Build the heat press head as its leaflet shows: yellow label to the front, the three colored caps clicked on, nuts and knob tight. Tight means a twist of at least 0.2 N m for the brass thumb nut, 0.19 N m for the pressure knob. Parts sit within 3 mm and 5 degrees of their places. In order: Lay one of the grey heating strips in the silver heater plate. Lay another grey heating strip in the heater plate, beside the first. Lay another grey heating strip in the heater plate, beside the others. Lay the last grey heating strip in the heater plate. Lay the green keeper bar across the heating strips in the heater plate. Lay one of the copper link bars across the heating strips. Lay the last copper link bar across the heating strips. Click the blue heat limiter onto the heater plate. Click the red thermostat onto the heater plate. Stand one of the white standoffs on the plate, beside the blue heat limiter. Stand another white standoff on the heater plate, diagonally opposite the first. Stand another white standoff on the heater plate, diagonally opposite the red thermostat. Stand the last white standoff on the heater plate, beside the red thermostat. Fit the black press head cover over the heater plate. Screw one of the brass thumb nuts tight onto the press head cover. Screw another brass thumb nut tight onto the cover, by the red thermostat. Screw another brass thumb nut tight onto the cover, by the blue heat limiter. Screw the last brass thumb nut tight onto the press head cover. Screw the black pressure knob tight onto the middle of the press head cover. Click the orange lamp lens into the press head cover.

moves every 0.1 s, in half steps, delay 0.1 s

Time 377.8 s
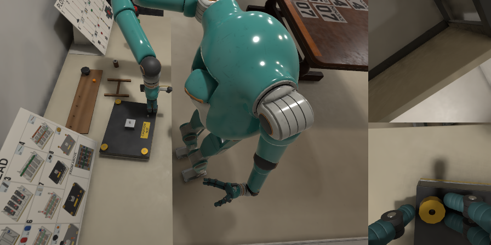C560 R485681372500600500507500400028t500477646i512522646m488522646e454593433 L561734287402484487520442421126t500575645i512426647m488426647e604672309

Rt500505500m500496500
Rt500503499i500499500m500499500
Rt500508497i500494498m500495498
Rm500495498
R500500500500502500500t500504498i500496498m500498499
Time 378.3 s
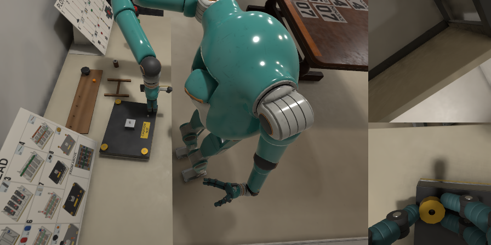C560 R485681372500600500507500400018t500483645i512519646m488517645e454594433 L561734287402484487520442421126t500575645i512426647m488426647e604672309

R500498500500518500500t500505498i500495498m500498499
R500498500500538500500t500506497i500494498m500497499
R500500500500570500500t500508497i500493498m500495499e500510504
R500500500500598500500t500509497i500492498m500494499
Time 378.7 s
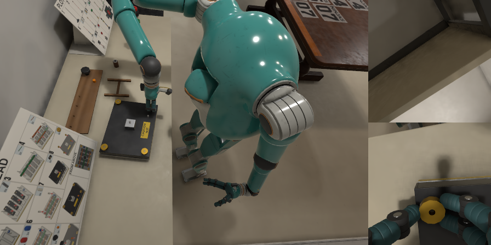C560 R485681372500600500486500401018t500483644i512519646m488517645e454595434 L561734286402484487520442421126t500575645i512426647m488426647e604672309

R500498500500610500500t500510496i500491497
R501498498499612502500t500511496i500490497m500494498
R501500498501612503500i500491497
R500500500500612500500t500512496i500491497m500494498
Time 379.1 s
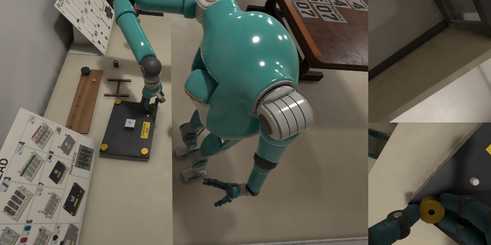C560 R486681371500600500418500442016t500483645i512518646m488516645e454599436 L561734286402484487520442421126t500575645i512426647m488426647e604672310

R500500500500612500500
R500500500500612500500e503520506
R498500499502614501500
R498500499502614501500t500510497i500492498m500496499
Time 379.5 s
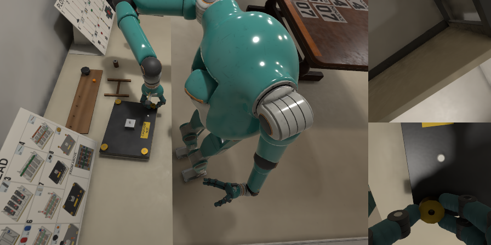C560 R486681371500600500402500522016t500483645i512517646m488515645e455605437 L561734286402484487520442421126t500575645i512426647m488426647e604672310

R498500499499614502500t500509497i500493498
R497500501499612502500i500494498m500497499
R497500501502612501500t500507497i500495498m500498499
R497500501502614501500i500496499
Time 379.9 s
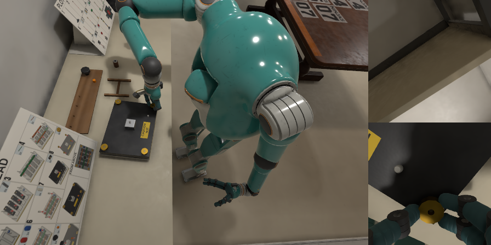C560 R486681371500600499452501588017t500483645i512517646m488516646e456611439 L561734286402484487520442421126t500575645i512426647m488426647e605672310

R499500502502612501500t500506498m500499500e510524507
R499500502500612500500
R499500502500612500500t500507498
R498500504502614501500m500498499
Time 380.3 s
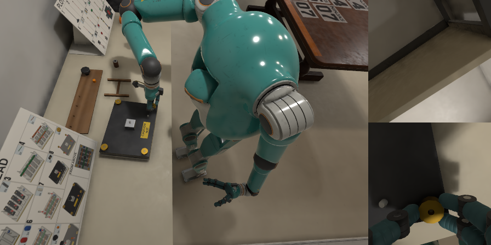C560 R485681370500600499533501594018t500482645i512518646m488516646e459617441 L561734286402484487520442421126t500575645i512426647m488426647e604672309

R499500502502612501500t500506498
R499502502502612501500i500497499m500499499
R500500504500612500500t500505498e511528506
R500500504500614500500m500499500
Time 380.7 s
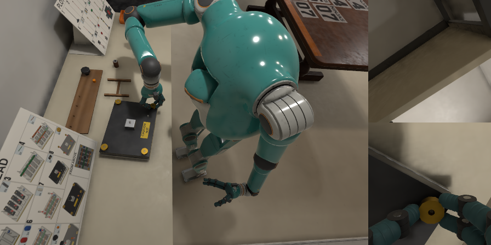C560 R485681371500600500596500528018t500482645i512518647m488517646e462626442 L561734286402484487520442421126t500575645i512426647m488426647e604672310

R501500503502612501500
R502500501502610501500t500506498i500496498m500497499
R502500501500598500500m500496499
R502500501500580500500t500507498i500495499
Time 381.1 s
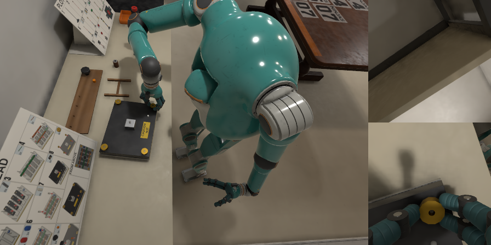C560 R485681371500600500591500458018t500483645i512518646m488517646e465632442 L561734286402484487520442421126t500575645i512426647m488426647e605672310

R502500501500546500500t500506498
R502500501500518500500t500505498i500496499m500497499
hold
Rt500504499i500497499m500498500
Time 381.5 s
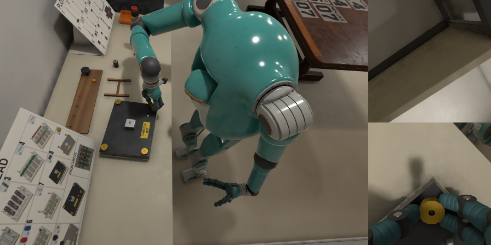C560 R485681371500600500574500433017t500483645i512518647m488517646e467636443 L561734286402484487520442421126t500575645i512426647m488426647e605672310

R502500501500498500500t500503499i500498499m500499500
R500500500500496500500t500501500i500499500
R500500500500492500500t500499500i500501500m500501500
R500500500500478500500t500498500i500502500m500502500
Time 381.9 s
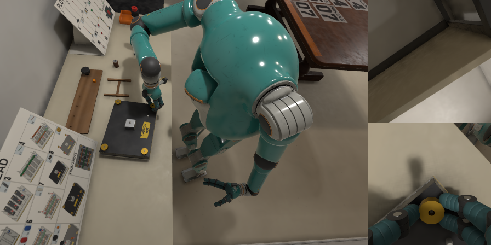C560 R485681371500600500575500434018t500482646i512518647m488517646e467636443 L561734287402484487520442421126t500575645i512426647m488426647e605672310

R500500500500460500500t500497500i500504500m500504500
R500500500500430500500t500496500i500504500m500504500
R500500500500402500500m500504500
R501500498500390500500m500502500e480458499
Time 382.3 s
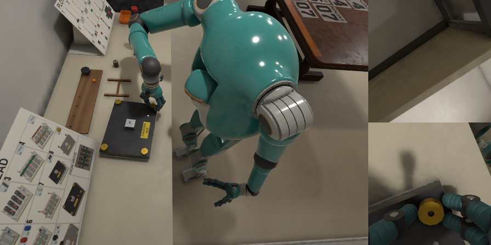C560 R485681371500600500598500480027t500478646i512522647m488521646e464631443 L561734287402484487520442421126t500575645i512426647m488426647e605672310

R501500498498390499500t500499500
R498500499499390497500t500499500
R500500500501388498500
R501498498500386500500m500501500
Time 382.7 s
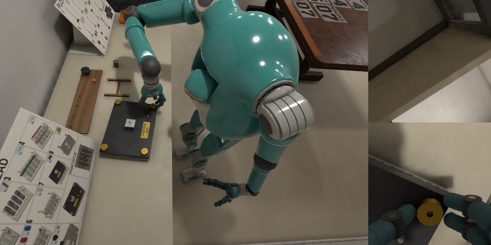C560 R485681371500600500581500559029t500476646i512523647m488522646e461623442 L561734287402484487520442421126t500575645i512426647m488426647e604672309

R503500499500388500500
R502500501500388500500e487466495
R500500500498388499500
R500500500499388497500
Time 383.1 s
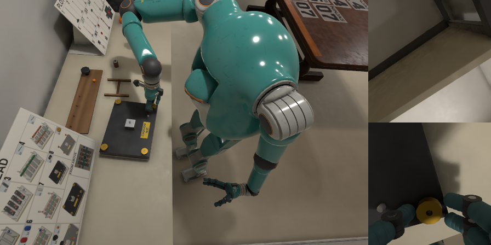C560 R486681371500600500510500599029t500476646i512523647m488523646e458616440 L561734286402484487520442421126t500575645i512426647m488426647e604672309

R502500501501388498500
R500500500500388500500e488468492
R500500500498388499500
R499500502498388499500
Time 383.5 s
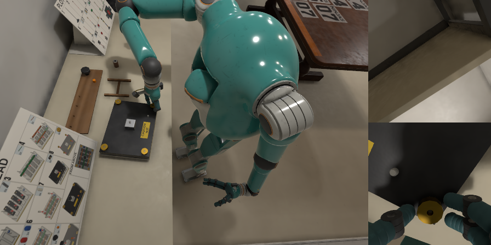C560 R486681371500600500441500581029t500476646i512523647m488523646e457611439 L561734287402484487520442421126t500575645i512426647m488426647e604672310

R501500503500386500500
R502500501500388500500
R500500500501388498500e493468487
R499498502500388500500
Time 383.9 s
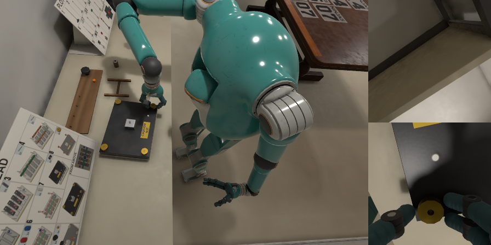C560 R486682371500600500400500509029t500476646i512523647m488523646e455606438 L561734287402484487520442421126t500575645i512426647m488426647e604672310

R499498502500388500500
R500500500500388500500
R498500499501388498500
R498500499501388498500e497470489
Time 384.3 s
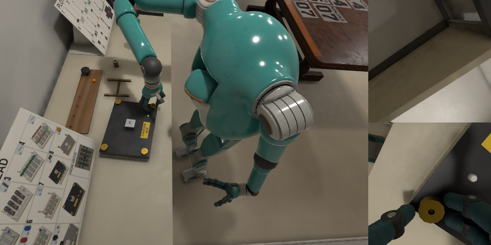C560 R486681371500600500426500432029t500476646i512523647m488523646e454600435 L561734287402484487520442421126t500575645i512426647m488426647e604672310

R500500500500390500500
R500500500498402499500
R500500500501420498500
R497500501500452500500
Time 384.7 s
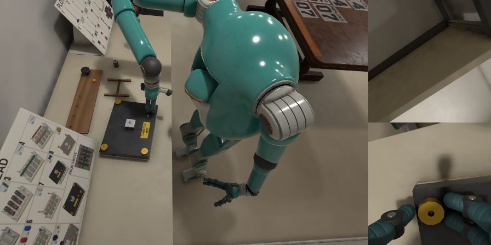C560 R486681372500600500501500400029t500476646i512523647m488523646e454594433 L561734287402484487520442421126t500575645i512426647m488426647e604672309

hold
hold
hold
Rt500506500i500495500m500496500
hold
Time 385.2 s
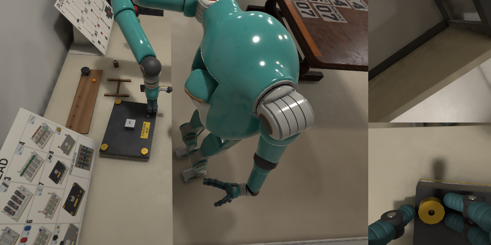C560 R485681371500600500508500400028t500477646i512522647m488523646e454593433 L561734287402484487520442421126t500575645i512426647m488426647e604672309

Ri500495500m500496500
Rt500501500i500499500m500499501
Rt500505498i500496498m500498499
Rt500506497i500495498m500497499
R500500500500508500500t500505498m500498499
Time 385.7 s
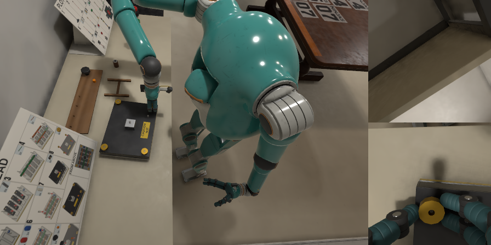C560 R485681371500600500508500400020t500482645i512519647m488519646e454593433 L561734287402484487520442421126t500575645i512426647m488426647e604672309

R500500500500526500500t500505499i500495499m500498500
R500500500500554500500t500507498i500494498m500496499
R500500500500586500500t500508498i500492498m500495499e500514504
R500500500500606500500t500508497
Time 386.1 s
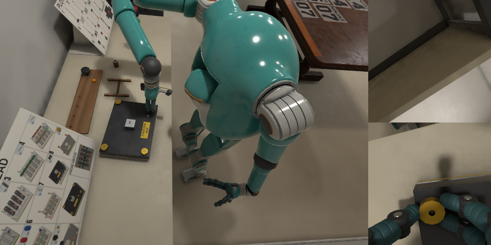C560 R486682372500600500469500405017t500483645i512518646m488517646e454596434 L561734286402484487520442421126t500575645i512426647m488426647e604672310

R500500500500612500500t500507497i500493498m500497499
R500500500500612500500i500494498
R499500502502612501500t500505498i500495499m500499499
R497500501502614501500
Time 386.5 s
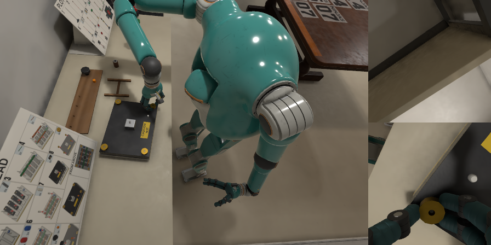C560 R486682371500600500413500450017t500483645i512518646m488517646e454600436 L561734286402484487520442421126t500575645i512426647m488426647e605672310

R499500502502614501500t500507498i500494498m500498499e506522510
R499500502499614502500t500508497
R499500502499612502500t500509497i500493498
R499500502500612500500i500494498
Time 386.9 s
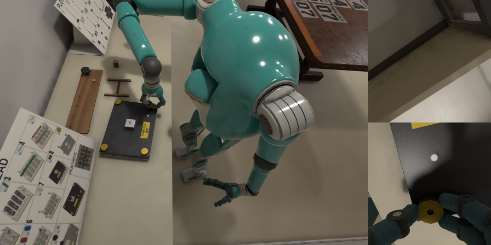C560 R486681371500600499405500532018t500482645i512517646m488516645e455605438 L561734286402484487520442421126t500575645i512426647m488426647e604672309

R498500504502612501500e505524507
R498500504502614501500t500508497m500499500
R500500504502614501500
R500500504500612500500
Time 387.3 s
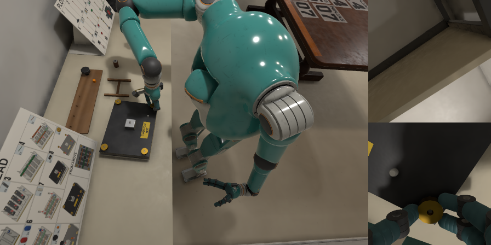C560 R486681371500600500471500596018t500481646i512517646m488516645e457613440 L561734286402484487520442421126t500575645i512426647m488426647e604672309

R500500504500612500500i500496499
R500500504502614501500m500501500e508526506
R500500504502614501500i500497499
R501502503502612501500
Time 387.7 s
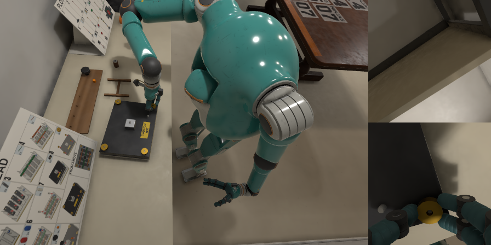C560 R485681371500600500542501591018t500481646i512516646m488516645e459618441 L561734286402484487520442421126t500575645i512426647m488426647e604672310

R503500504500612500500m500499500
R503500504500612500500t500510497m500498500
R503500504501612498500i500496499
R503500504501612498500e514530503
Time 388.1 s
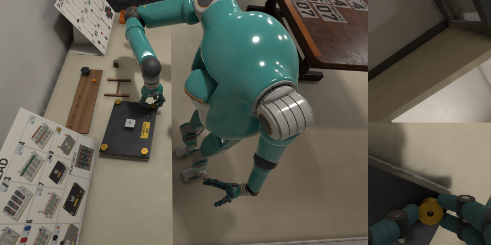C560 R485681371500600499596501529017t500482646i512516646m488517646e462625443 L561734286402484487520442421126t500575645i512426647m488426647e604672310

R503502504502612501500t500508497i500497499
R504502502502604501500t500507497
R504500502500592500500t500505498i500498499m500499499
R504500502500566500500m500499500
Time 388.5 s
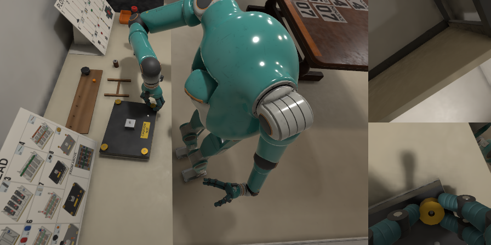C560 R485681371500600500583500444017t500482645i512517646m488517646e466634443 L561734286402484487520442421126t500575645i512426647m488426647e604672310

R504500502500530500500
Rt500506498i500497499m500497499
hold
Rt500507498i500496499m500496499
Rt500503499i500498500m500498500
R503500499500494500500t500499500i500501500m500500501
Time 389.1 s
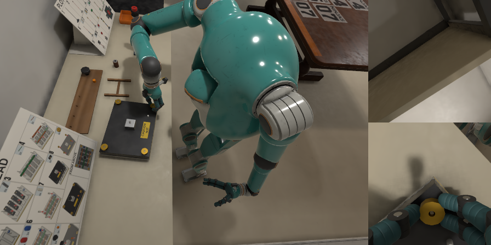C560 R485681371500600500575500434017t500483645i512517646m488518646e467636443 L561734287402484487520442421126t500575645i512426647m488426647e604672310

R503500499500484500500t500498500i500502500m500502500
R503502499501470498500t500497500i500503500m500503500
R502500501501446498500t500497500i500504500m500505500
R500500500500414500500t500497500m500504500
